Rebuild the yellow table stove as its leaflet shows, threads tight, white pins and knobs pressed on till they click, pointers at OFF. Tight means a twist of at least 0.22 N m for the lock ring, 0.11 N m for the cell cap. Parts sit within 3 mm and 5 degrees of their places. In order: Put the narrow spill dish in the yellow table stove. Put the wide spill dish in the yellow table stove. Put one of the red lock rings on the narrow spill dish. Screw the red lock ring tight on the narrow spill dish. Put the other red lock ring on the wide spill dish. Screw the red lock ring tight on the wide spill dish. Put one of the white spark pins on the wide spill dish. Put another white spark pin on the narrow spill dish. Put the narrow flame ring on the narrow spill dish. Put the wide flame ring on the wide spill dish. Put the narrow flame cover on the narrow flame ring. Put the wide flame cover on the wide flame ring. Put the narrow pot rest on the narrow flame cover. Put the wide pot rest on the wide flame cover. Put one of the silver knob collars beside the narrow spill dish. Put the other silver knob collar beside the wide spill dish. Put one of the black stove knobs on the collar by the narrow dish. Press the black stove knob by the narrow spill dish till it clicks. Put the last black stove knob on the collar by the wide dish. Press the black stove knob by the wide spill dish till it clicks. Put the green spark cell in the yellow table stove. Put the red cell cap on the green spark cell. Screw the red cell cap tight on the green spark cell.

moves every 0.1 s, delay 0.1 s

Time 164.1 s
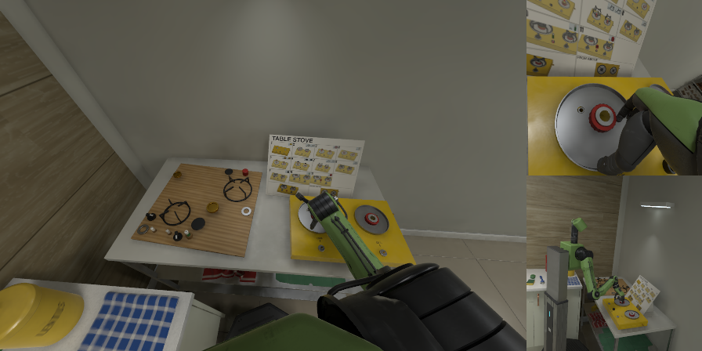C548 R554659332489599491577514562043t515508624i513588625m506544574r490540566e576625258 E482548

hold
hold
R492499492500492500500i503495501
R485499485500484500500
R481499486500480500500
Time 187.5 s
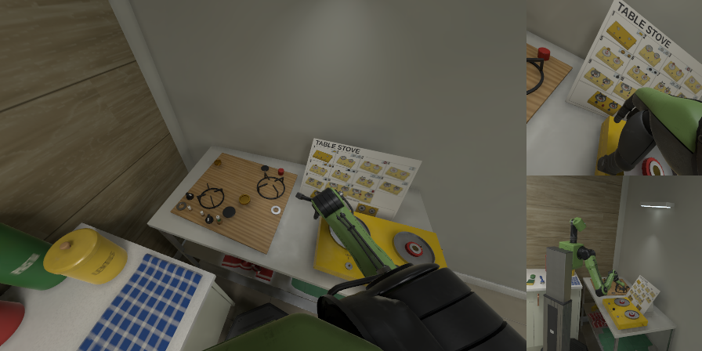C548 R555650341500600500556500583040t515509625i515585625m507544574r490540566e581622260 E482548

B500500580
B500500576
B500500570
B500500563
B500500552
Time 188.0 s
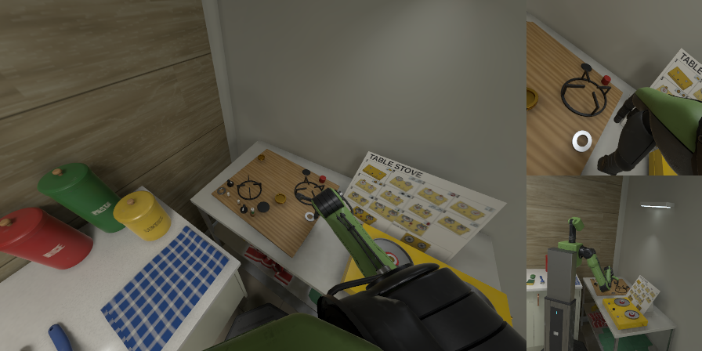C548 R555650341500600500556500583040t515509625i515585625m507544574r490540566e580622262 E482548

B500500541
R501500500 B500500529
R501500499500501500500 B500500516
R501500499
hold
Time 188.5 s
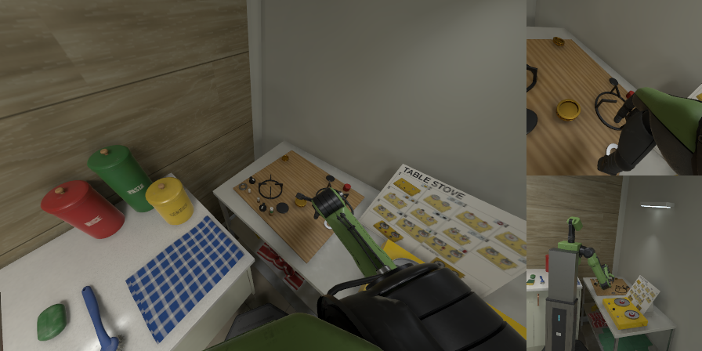C548 R555650341500600500556500583040t515509625i515585625m507544574r490540566e581622260 E482548

hold
hold
hold
R492500503499492499500t500502500i500496500
R485500507499485497500t500510500i500488500
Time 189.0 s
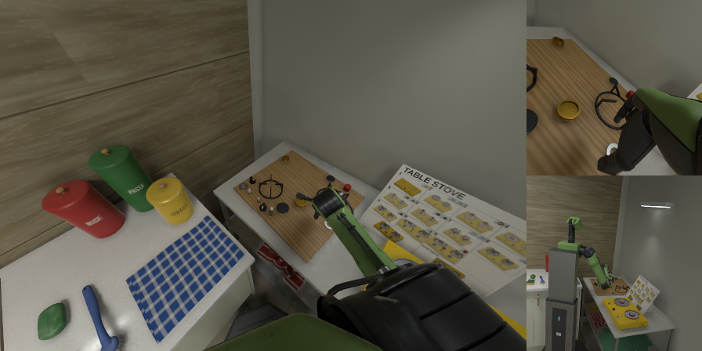C548 R555650341500600500556500583040t515509625i515585625m507544574r490540566e581622260 E482548

R480499509499481496500t500511500
R479499509499481496500t500510500i500488500
R478500509499481496500t500509500i500495500
R478501509500481496500t500508500i500495500
R477500509500481496500t500504500i500496500
